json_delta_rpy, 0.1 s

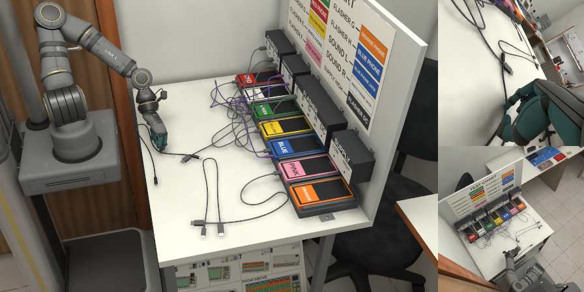R 300 -12 813, -16 -6 -99, 35 -94 0, 7, tips 15 24 90, 17 51 105, 5 36 62. Base. Camera 254 -1139 1760, 16 74 -65, 97 -22 -1

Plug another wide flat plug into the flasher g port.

{"arm": {"grip": 0.07}}
